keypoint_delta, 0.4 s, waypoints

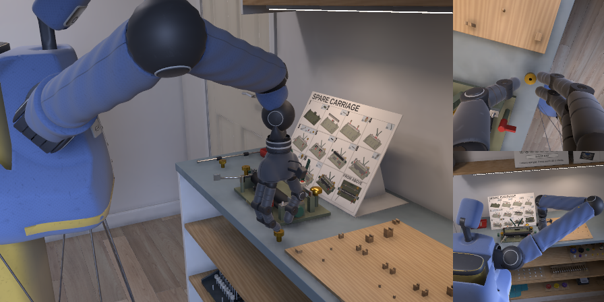R 107 537 1129, 0 100 1, -83 0 -56, 28, tips 0 -26 176, 15 24 178, -15 24 178. Base. Camera 597, -1 30 95, 100 5 0

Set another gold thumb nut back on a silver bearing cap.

R499525499496501499504501503t500500500i500500500m500500500 B500500500
